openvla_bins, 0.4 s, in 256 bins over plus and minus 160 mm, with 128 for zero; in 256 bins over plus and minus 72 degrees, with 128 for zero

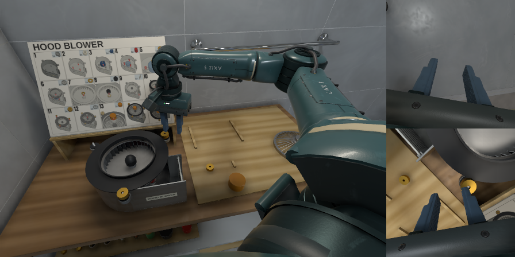R -64 0 549, -1 77 64, -97 -17 19, 35. L -179 998 238, 34 86 37, 2 39 -92, 41. Base. Head -40 40. Camera 1315, 0 -77 -64

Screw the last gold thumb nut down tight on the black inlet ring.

166 143 124 128 75 84 87 128 128 128 128 128 128 95 128 128 128 128 128
